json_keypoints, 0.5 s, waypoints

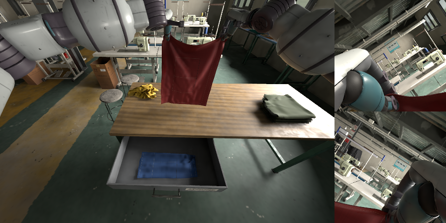R 914 -306 1328, 59 9 -80, 79 11 60, 0, tips 17 50 152, 29 59 154, 4 61 155. L 914 0 1331, 60 -7 -79, -79 10 -61, 0, tips 24 -50 154, 31 -65 155, 10 -60 154. Base. Head 0 45. Camera 184 0 1471, 71 0 -71, 0 -100 0
{"right": {"points": [843.1, -317.2, 1424.5, 906.3, -307.4, 1322.5, 922.1, -305.3, 1334.4], "thumb": [17.0, 50.3, 152.5], "index": [29.5, 58.7, 153.6], "middle": [3.8, 60.8, 154.7]}, "left": {"points": [841.2, 8.1, 1426.5, 905.7, 0.8, 1325.1, 921.4, -1.2, 1337.2], "thumb": [24.3, -49.5, 154.3], "index": [30.5, -64.9, 155.1], "middle": [9.8, -60.4, 154.1]}, "base": [0.0, 0.0, 0.000], "head": [0.000, 0.786]}

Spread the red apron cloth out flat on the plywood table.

{"right": {"points": [912.8, -322.7, 1417.3, 983.0, -312.3, 1320.0, 998.0, -310.3, 1333.1], "thumb": [26.1, 84.8, 136.0], "index": [28.3, 35.5, 142.2], "middle": [6.7, 48.8, 148.0]}, "left": {"points": [909.9, 15.4, 1419.1, 981.4, 6.7, 1322.6, 996.2, 4.8, 1335.8], "thumb": [26.5, -89.2, 135.1], "index": [28.8, -40.7, 142.7], "middle": [7.4, -48.1, 147.2]}}
